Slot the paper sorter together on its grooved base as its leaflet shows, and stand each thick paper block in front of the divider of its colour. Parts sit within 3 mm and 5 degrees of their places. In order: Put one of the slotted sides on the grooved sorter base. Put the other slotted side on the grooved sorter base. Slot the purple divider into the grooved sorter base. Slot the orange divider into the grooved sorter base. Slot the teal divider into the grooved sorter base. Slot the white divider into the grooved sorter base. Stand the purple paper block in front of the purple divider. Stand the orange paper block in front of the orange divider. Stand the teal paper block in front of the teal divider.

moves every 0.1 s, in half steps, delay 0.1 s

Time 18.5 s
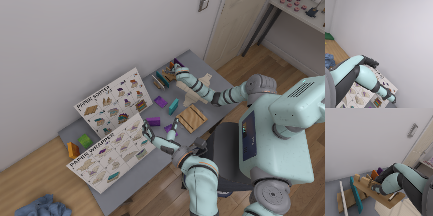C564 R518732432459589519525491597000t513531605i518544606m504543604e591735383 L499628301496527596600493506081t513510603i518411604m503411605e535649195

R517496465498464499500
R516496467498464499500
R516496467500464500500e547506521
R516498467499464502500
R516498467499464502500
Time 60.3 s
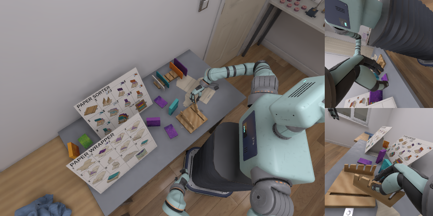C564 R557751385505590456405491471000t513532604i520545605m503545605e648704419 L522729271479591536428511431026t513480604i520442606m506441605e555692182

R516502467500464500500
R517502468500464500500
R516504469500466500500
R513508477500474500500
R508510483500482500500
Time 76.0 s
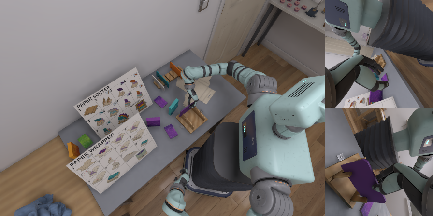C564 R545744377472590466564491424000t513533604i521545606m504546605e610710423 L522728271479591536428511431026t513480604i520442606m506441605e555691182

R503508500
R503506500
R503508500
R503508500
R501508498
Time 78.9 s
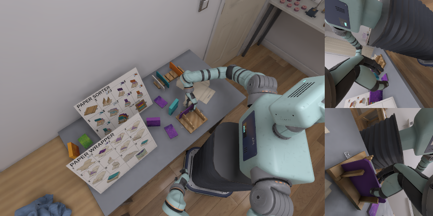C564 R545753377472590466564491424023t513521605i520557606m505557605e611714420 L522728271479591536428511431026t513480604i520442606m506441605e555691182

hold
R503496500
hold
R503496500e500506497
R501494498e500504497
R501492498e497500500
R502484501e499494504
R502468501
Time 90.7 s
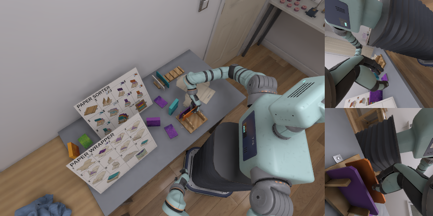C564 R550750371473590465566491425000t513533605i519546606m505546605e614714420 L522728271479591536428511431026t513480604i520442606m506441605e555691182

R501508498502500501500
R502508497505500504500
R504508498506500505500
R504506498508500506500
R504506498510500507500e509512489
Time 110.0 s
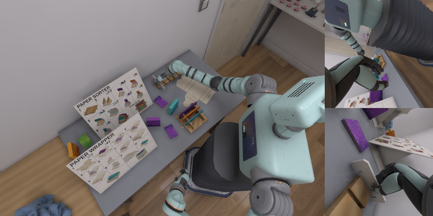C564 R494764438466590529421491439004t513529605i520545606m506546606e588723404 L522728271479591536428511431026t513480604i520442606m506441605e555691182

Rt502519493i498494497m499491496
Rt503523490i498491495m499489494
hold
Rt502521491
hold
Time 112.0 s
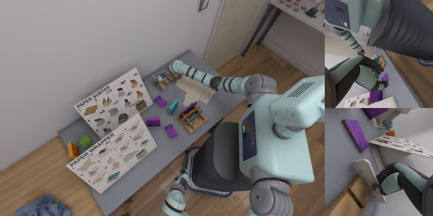C564 R494762438467590529421491439001t513532604i519545605m505545605e588722405 L522728271479591536428511431026t513480604i520442606m506441605e555691182

R503410500e501488518
R508398493500496500500e500484520
R515402487500492500500
R533430467500480500500
R550462448498468499500
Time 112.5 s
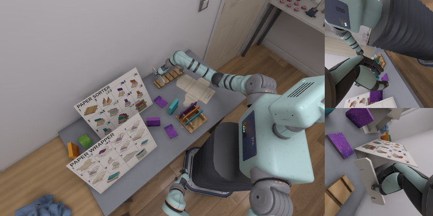C564 R496738435465589528424491435000t514532604i519546605m505544605e592719411 L522728271479591536428511431026t513480604i520442606m506441605e555691182

R559484439498462499500
R559496437500460500500
R557498438499460502500
R557498438497462500500
R557498438498462499500e534506501
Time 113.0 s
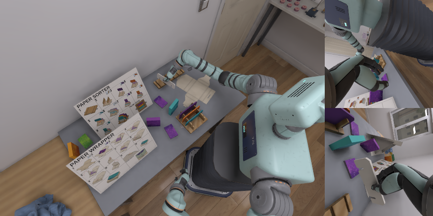C564 R511735418457589515451491413000t514532604i520546605m505544605e605721413 L522728271479591536428511431026t513480604i520442606m506441605e555691182

R557498438498462499500e532506502
R559498437498462499500e532502504
R559500437498460499500
R557498438498460499500
R556498437498462499500
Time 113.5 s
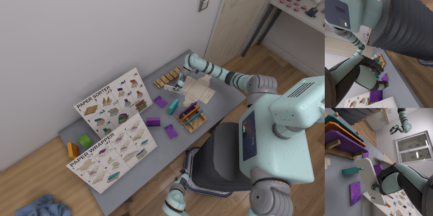C564 R526735400455589500484492402000t514532604i520546605m505544605e614721414 L522728271479591536428511431026t513480604i520442606m506441605e555691182

R556498437497462500500
R557498438497460500500
R557498438498460499500e513498503
R556498437498462499500
R556498437498462499500
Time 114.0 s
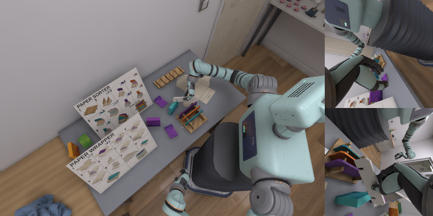C564 R540735382458589484520492402000t514532604i520546605m505544605e619721415 L522728271479591536428511431026t513480604i520442606m506441605e555692182

R556496437498462499500
R556496437497462500500
R555502439497462500500
R551520443498464499500e500514487
R543538450498470499500e504524475
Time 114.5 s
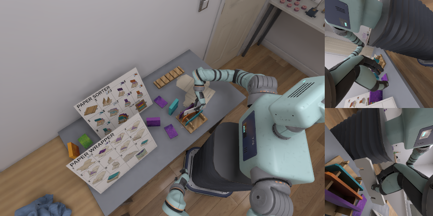C564 R555735364466589470552491415000t514532604i520546605m505544605e620721414 L522728271479591536428511431026t513480604i520442606m506441605e555692182

R527546468500480500500e511524473
R513544487500492500500e514522475
R505534496
R503522500
R502512501
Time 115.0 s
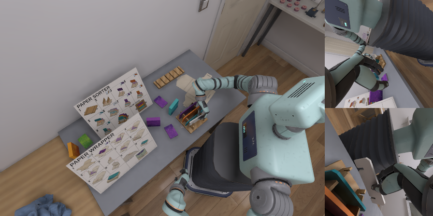C564 R559747358471589466562491422000t514532604i520546605m505544605e622726408 L522729271479591536428511431026t513480604i520442606m506441605e555692182

R502506501
hold
R503498500
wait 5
R503498502
hold
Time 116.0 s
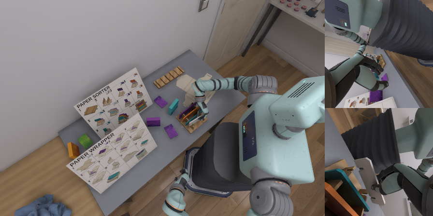C564 R559749358470589466562491422000t514532604i520546605m505544605e623726408 L522729271479591536428511431026t513480604i520442606m506441605e555692182

hold
hold
R503498500502498501500
R503500500505494504500
R503500500506490505500
R503502500505490506500
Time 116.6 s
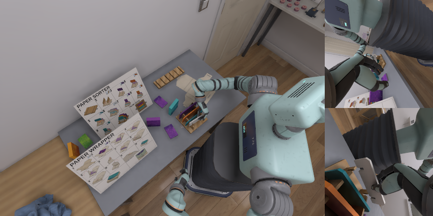C564 R559749358470590467565494424000t514532604i520546605m505544605e622726408 L522729271479591536428511431026t513480604i520442606m506441605e555692182

R503502500505490506500
R504500498506490505500
R503502500505492504500
R503506500
R503508500
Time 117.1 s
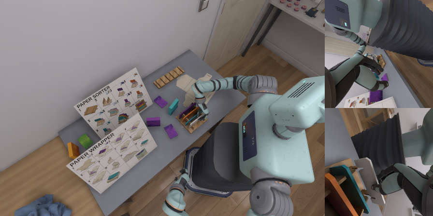C564 R560751358469590469571500430000t514532604i520546605m505544605e621726408 L522729271479591536428511431026t513480604i520442606m506441605e555692182

R503508500
R503508500
R502508501
R500508500
R501508498e505508486
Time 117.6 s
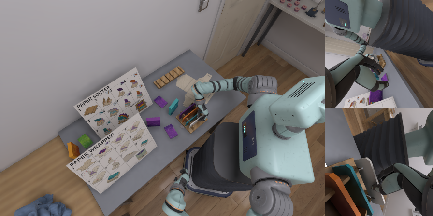C564 R560754358469590469571500429000t514532604i520546605m505544605e622727407 L522729271479591536428511431026t513480604i520442606m506441605e555692182

R503508500e505508486
R503508500
R503508500
R502508501
R502508501502500501500
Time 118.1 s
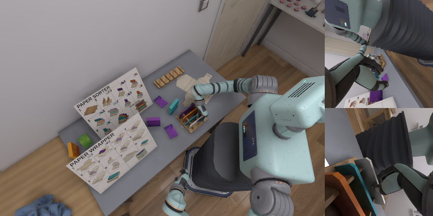C564 R560757358469590469571500429000t514532604i520546605m505544605e623729404 L522729271479591536428511431026t513480604i520442606m506441605e555691183

R503508500503500502500
R504508498505500504500
R504508498506500505500
R504506498507500508500
R503506500507500508500
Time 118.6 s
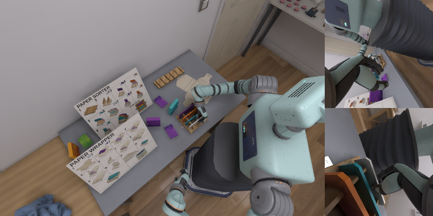C564 R560760358466590473571505430000t514532604i520546605m505544605e625730402 L522729271479591536428511431026t513480604i520442606m506441605e555691183

R503508500506500505500
R503508500505500504500
R503506500
hold
hold
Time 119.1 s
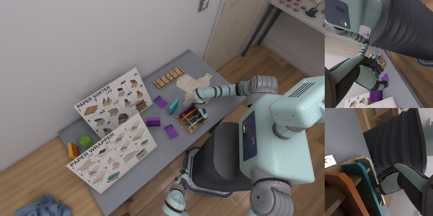C564 R560762358463590476571510430000t514532604i519546605m505544605e626731400 L522729271479591536428511431026t513480604i520442606m506441605e555691183

Rt502516494i499493497m500493496
R503500500t501506498i500497499m500497499
Rt500499500i500501500m500501500
Rt500499500
Rt500499500i500502500m500502500
R500500500t500499500i500503500m500503500
Rt500495500i500506500m500507500
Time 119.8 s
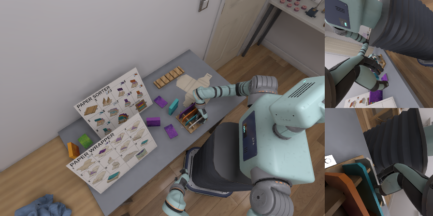C564 R560763358463590476571510430005t514529605i520548605m505546605e626732399 L522729271479591536428511431026t513480604i520442606m506441605e555691183

Rt499491499i500509500m500510500
Rt499493499m500509500
Rt499496500
hold
Rt499498501
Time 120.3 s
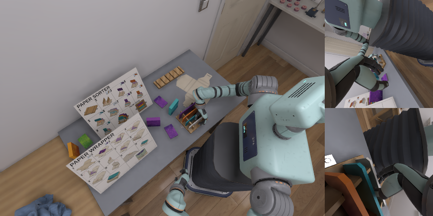C564 R560763358463590476571511430022t513522604i520557605m505557605e626732399 L522729271479591536428511431026t513480604i520442606m506441605e555691183

R502498501502500501500
R502496501505500504500t500498500
R503494500508500506500t500498500
R504496498510500510500
R505496496510500510500e513508483
R506492495511500509500t501500500
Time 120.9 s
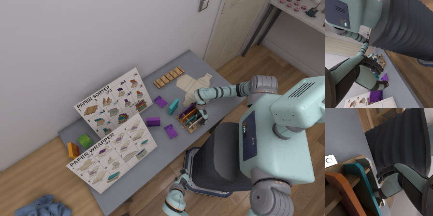C564 R560762358458589482570519431023t512521605i520557605m505557605e628733397 L522729271479591536428511431026t513480604i520442606m506441605e555691183

R505488496511500509500t500501500
R504474498
R501456498500502500500
R490442500498510496500e464482538
R479436501493518492500e452482536
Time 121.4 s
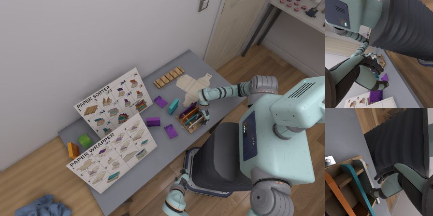C564 R560755357455588488568526431023t513521605i520557605m505557605e625730402 L522728271479591536428511431026t513480604i520442606m506441605e555691183

R470450500490526490500
R464470498490530487500
R464484498490532487500
R464490498490532487500
R466492499490532487500
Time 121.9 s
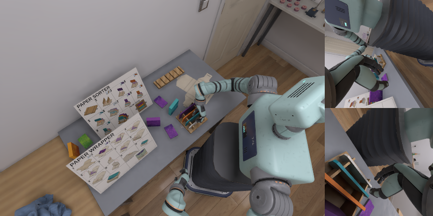C564 R551746357462592492549512414023t513521605i520557605m505557605e614728406 L522729271479591536428511431026t513480604i520442606m506441605e555692182

R466492499491532488500e481508485
R464492498491532488500e481510483
R463492499491532488500
R464494500490532487500
R466494499490532487500
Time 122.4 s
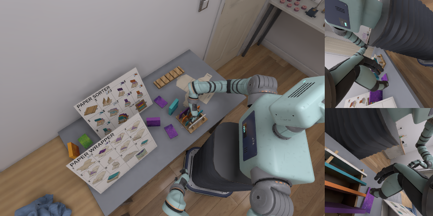C564 R541745357472596493521499402023t513521605i520557605m505557605e608729403 L522729271479591536428511431026t513480604i520442606m506441605e555691182

R464492498491534488500
R466492499491534488500e482508484
R464492500491532488500e482508481
R464494500491532488500
R464492498490532487500
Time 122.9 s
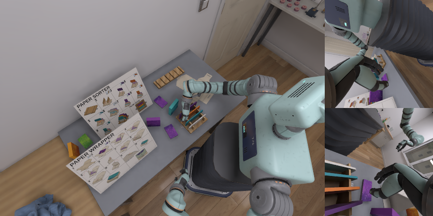C564 R530743357481598492488490401023t513521605i520557605m505557605e602731400 L522728271479591536428511431026t513480604i520442606m506441605e555691182

R466492499491532488500
R464494500491532488500
R464492500490532490500
R464492500490532490500e482506481
R466492499491532488500e480506480
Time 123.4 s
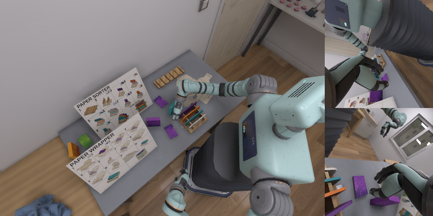C564 R520742357490599487457484411023t513521605i520557605m505557605e597731396 L522729271479591536428511431026t513480604i520442606m506441605e555691182

R466494499490532487500
R464494500490532487500
R464492500491532488500
R466492502491534488500
R467492500491532488500
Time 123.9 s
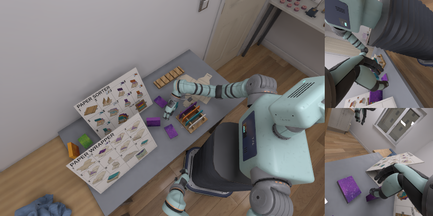C564 R510741357497598479430483430023t513521605i520557605m505557605e591731393 L522728271479591536428511431026t513480604i520442606m506441605e555691182

R466494499491532488500e479502479
R464494500491532488500
R466492502491532488500
R467492500491532488500
R467494500491532488500
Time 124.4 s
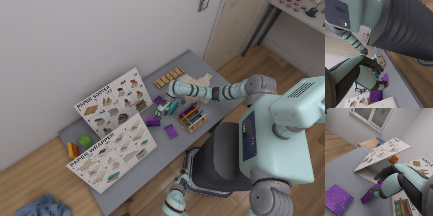C564 R500740357501596470411488457023t513521605i520557605m505557605e585730389 L522729271479591536428511431026t513480604i520442606m506441605e555691182

R466494502490532487500
R466492502491532488500
R467492500491532488500
R470494500493530490500e478496476
R477494500495522494500
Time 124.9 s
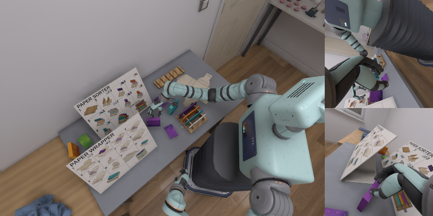C564 R490739357502592461401497487023t513521605i520557605m505557605e578729385 L522729271479591536428511431026t513480604i520442606m506441605e555691182

R487496500496514495500
R494496501497508498500
hold
hold
hold
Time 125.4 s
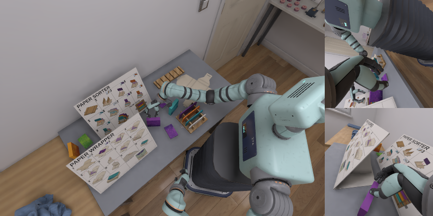C564 R487738357501591458400500496023t513521605i520557605m505557605e576728383 L522729271479591536428511431026t513480604i520442606m506441605e555691182

Rt500498500i500503500m500501500
Rt500487502i501517500m500510501
Rt499468498i500533496m500524499
Rt500456489i498545487m499543491
Rt500461485i497534487m499540488
Rt500474485i498523487m498531486
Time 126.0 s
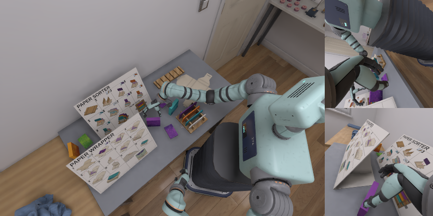C564 R487738357501591458400500496080t512481599i519600596m504595600e576728383 L522729271479591536428511431026t513480604i520442606m506441605e555691182

Rt501488490i499510493
hold
hold
R503478502t500504504i500495504m500494505
R503456502i500490508m500490508
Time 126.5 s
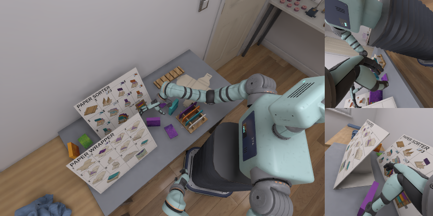C564 R487737357501591458400500496080t513469590i518609590m503609591e576728383 L522729271479591536428511431026t513480604i520442606m506441605e555691182

R502432501i500493506m500495504
R502412501t500503502m500496503
R503400500i500498502m500498502
R503400500t500502501e455458513
R503420500t500503502e463462509
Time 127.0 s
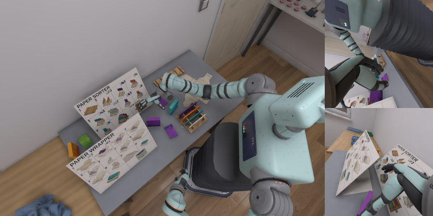C564 R487714357501591458400500497080t513474594i518601597m503602598e567719388 L522729271479591536428511431026t513480604i520442606m506441605e555691182

R503450500e477474507
R502510501t500503502e504506495
R503570502t499500500i500498500m500499500e531536483
R503596502t500500501i500499500e541546479
R503598502t500501501e541542479
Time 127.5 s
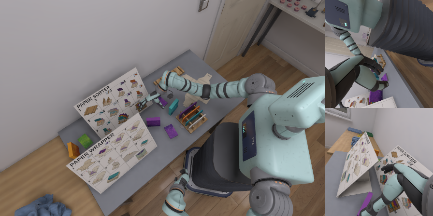C564 R487721357502591458400500496080t513477596i518599598m503600599e570723386 L522729271479591536428511431026t513480604i520442606m506441605e555691182

R502594501t500501501i500501500e537534481
R503586500m500501500e531526483
R504566501e523520487
R503546502
R502528501
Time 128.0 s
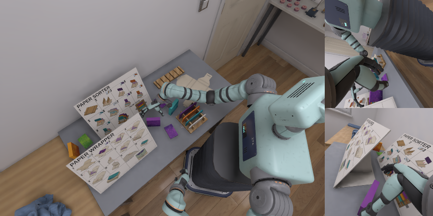C564 R487742357502591458400500496080t513478597i518600598m503601599e578730382 L522729271479591536428511431026t513480604i520442606m506441605e555692182

R502518501
R502510501
R502504501
hold
hold
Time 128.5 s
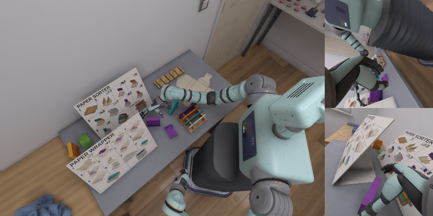C564 R487746357501591458400500496080t513478597i518600598m503601599e579730382 L522729271479591536428511431026t513480604i520442606m506441605e555691182

hold
R503512500t500505503i500494504m500495504
R503526500501498498500
R503524500i500495503m500494503
R503518500500500500500
R503512500
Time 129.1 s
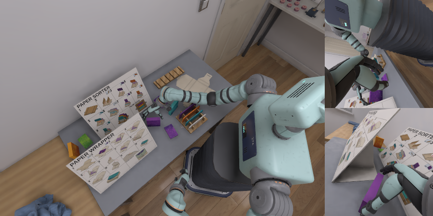C564 R487751356502591458400501496080t513483600i518594602m503595602e580731381 L522729271479591536428511431026t513480604i520442606m506441605e555691182

R503506500i500499500
Rt500504501i500495502m500497501
R502498501t500501500i500500499m500500501
Ri500501499m500501500
Ri500503499
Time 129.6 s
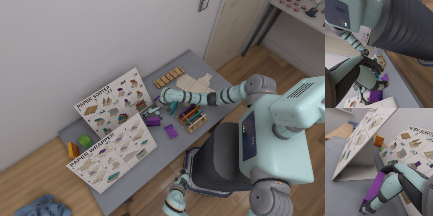C564 R487753356502591458400501496080t513485601i518592602m503594603e580731381 L522729271479591536428511431026t513480604i520442606m506441605e555691182

Rt500500501i500492504m500492502
Rt501509504i500483504m500482502
Rt502512504i500487503m500483502
Rt502512503i500492501
Ri500488501m500487501
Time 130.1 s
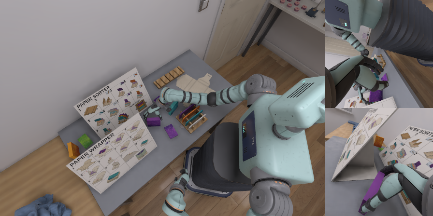C564 R487753356502591458400501496080t514487602i518584604m503583605e580731381 L522729271479591536428511431026t513480604i520442606m506441605e555691182

Ri500484501m501483500
hold
Rt499511502
Ri500487501m500486499
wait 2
R502482501
R502460501
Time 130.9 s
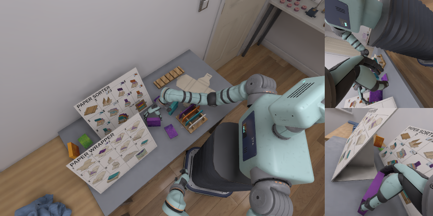C564 R487751356502591458400500496080t516488602i518582604m504582605e580731381 L522729271479591536428511431026t513480604i520442606m506441605e555692182

R502434501
R503412502
R508400503e470476513
R518402506499496502500e475476516
R548426516497486500500e500486533
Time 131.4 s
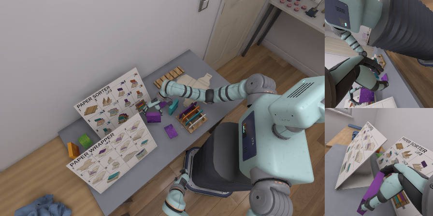C564 R488729357502591458400500495080t516488602i518582604m504582605e574726385 L522728271479591536428511431026t513480604i520442606m506441605e555691182

R578454527498476499500e526498548
R594474532500470500500e545504552
R598488533500468500500e555504553
R600492534498468499500e561500555
R601494532500468497500e564498554
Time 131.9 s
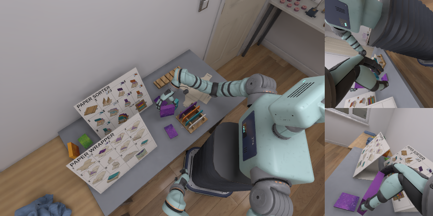C564 R513722364512591460405499469080t516488602i518582604m504582605e587727398 L522728271479591536428511431026t513480604i520442606m506441605e555691182

R601494532500468497500e565492553
R600494531498468499500e568488549
R595494530498470499500e569486545
R589496528500472497500e564484539
R570498521500476497500
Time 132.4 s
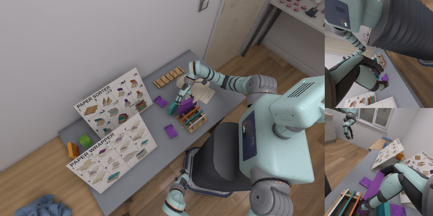C564 R540722372523591465417500444080t516488602i518582604m504582605e606724410 L522728271479591536428511431026t513480604i520442606m506441605e555691182

R549502515498484499500
R528508509498490499500
R513510503
R504508501
R503504500
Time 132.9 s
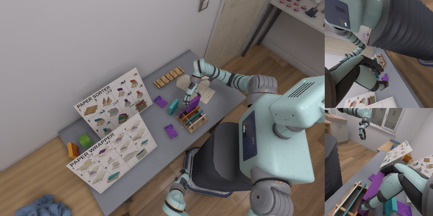C564 R547724374526591467422500438080t516488602i518582604m504582605e613724411 L522728271479591536428511431026t513480604i520442606m506441605e555691182

R503500500
hold
hold
R501506498503498502500
R501514496505496504500
R501514496503496502500
